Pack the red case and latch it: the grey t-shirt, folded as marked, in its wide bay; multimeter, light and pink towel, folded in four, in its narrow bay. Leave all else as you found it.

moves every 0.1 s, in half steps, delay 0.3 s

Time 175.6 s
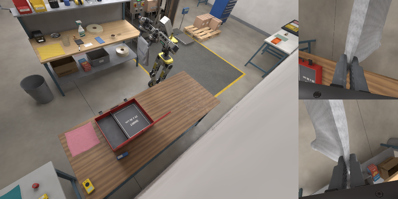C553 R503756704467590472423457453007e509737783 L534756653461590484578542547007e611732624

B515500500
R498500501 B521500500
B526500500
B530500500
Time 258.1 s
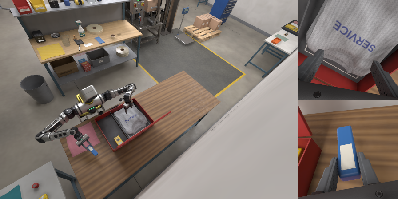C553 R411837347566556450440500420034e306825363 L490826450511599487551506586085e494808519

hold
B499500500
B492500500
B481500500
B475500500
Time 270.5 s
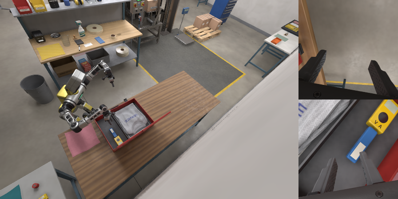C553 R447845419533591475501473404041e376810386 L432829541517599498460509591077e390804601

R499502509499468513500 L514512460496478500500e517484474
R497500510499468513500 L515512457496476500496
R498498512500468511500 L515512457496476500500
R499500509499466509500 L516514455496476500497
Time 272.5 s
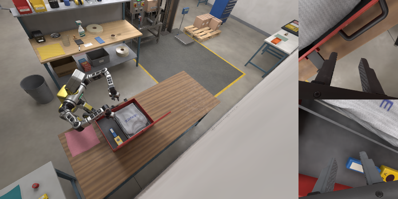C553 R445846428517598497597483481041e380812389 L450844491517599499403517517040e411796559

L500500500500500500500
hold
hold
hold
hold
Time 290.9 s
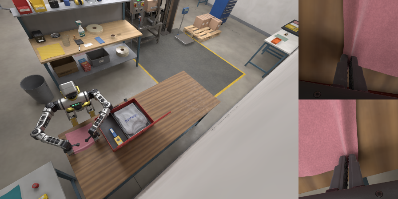C553 R363871346502600498557497418005e293824370 L412872380503600498443503582005e436812449

R483476522490500491500 L485476521488500492500
R482476525487500490500 L481476523488500492500
R480476525485500489500 L478476526487500488500
R480478525485500489500 L479478528485500489500
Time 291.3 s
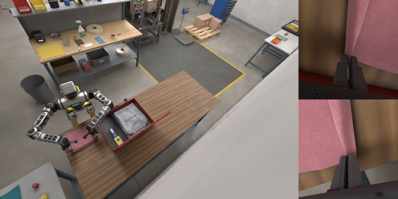C553 R360866350507599491556489418003e286822370 L410866384508599491443512582005e438807453

R488486518 L490486517491500493500
L498496505
hold
hold
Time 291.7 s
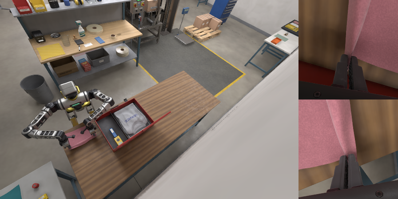C553 R355861355515597481555475420003e276821372 L405861389516597481445525580005e439802458

hold
hold
B496500500
B484500500
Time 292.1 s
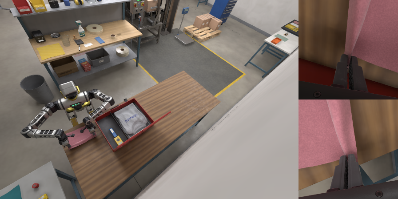C553 R355860356516597480555475420003e276820372 L405860390517597480445526580005e439801458

B469500500
B456500500
B449500499
B449500499
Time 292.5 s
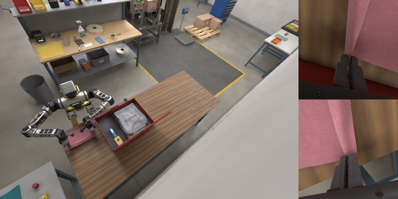C553 R353861360515597481555475420003e274820374 L403861393516597480445525580005e438801461

B455500499
B467500500
B483500500
hold
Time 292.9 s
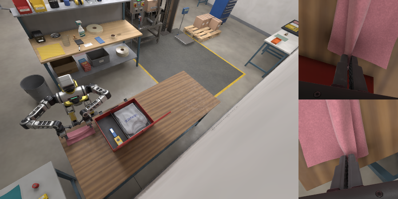C553 R343860376516597480555475420003e263820392 L392860410516597480445526580005e427801478

hold
hold
hold
hold
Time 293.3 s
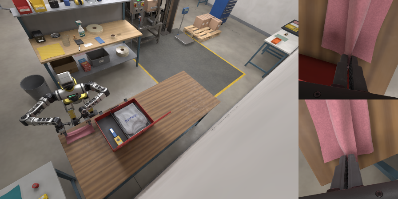C553 R338860384516597480554475420003e258820401 L388860418517597480445526580005e422801486

R500502500 L500502500
R496514506494500496500 L496514506494502496500
R490528513490502491500 L494526511490502491500
R490530517489502489500 L494530513490502491500
R491528515490502491500 L494528511491500493500
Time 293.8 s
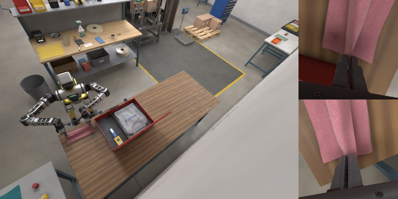C553 R338860384515597480554475420003e259820400 L388860418516597480445526580005e422801486

R492524512491502493500 L496524510491500493500
R493522509493500492500 L495520509493502492500
R495518509493500494500 L497516508493502494500
R494514507494500496500 L498514505
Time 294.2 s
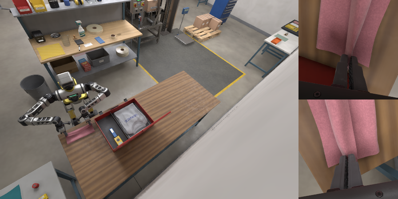C553 R336866387521594473551465422003e252824401 L386867420522594473448535578005e423802487

R496508506 L500510504497500499500
R499506503499500498500 L499506503497500499500
R500504500 L499502503499500498500
R500500500498500501510 L500500500499500498504
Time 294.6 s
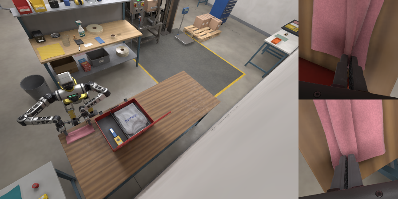C553 R335870389526591468550459424003e249826402 L385870422525591468451541577005e423803486

R500498500500502500506 L500498500500500500500
R500496500500500500516 L500496500501500502521
R500492500503500501500 L500492500503500501500
R498488501503500503537 L498488501503500503531
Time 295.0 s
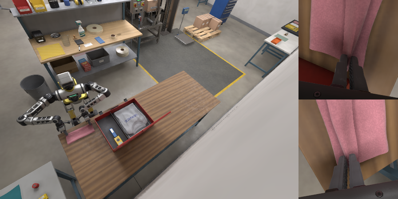C553 R334871390526591467549458424006e248827402 L385871422526591467451542576006e423803486

R499484503504500505500 L498486501504500505500
R499484503506500504500 L499484503506500504500
hold
R500498500
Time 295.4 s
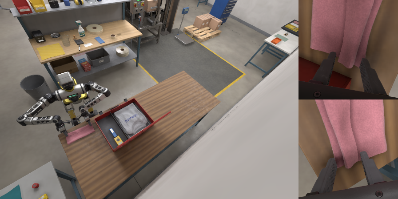C553 R334869390525591468549460423058e249826402 L385870422525592468450540577059e423802487

L500500500
hold
hold
hold
hold
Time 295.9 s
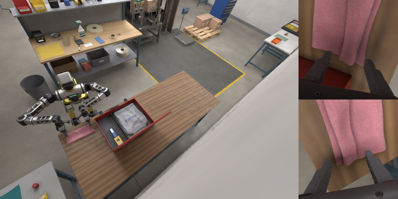C553 R334867390523593471550463422060e250825402 L385867423523593471450537578060e424802487

R499500498 L502502499
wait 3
R504502499507500506500 L499500496507500506500
R507504497513500512500 L500502494513500512500
R509504496516500513500 L500504494516500513500
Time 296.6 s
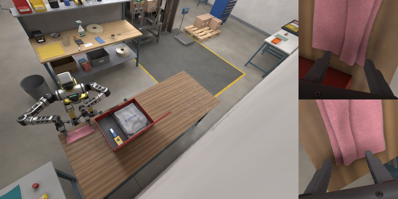C553 R334867390523593471550463422060e250825402 L385868423523593471450537578060e424802487

R507504497519500514500 L500504494519500514500
R509504496522500517500 L498504490522500517500
R512506497523500519500 L498506490525500518500
R512508497523500519500 L497508493523500519500
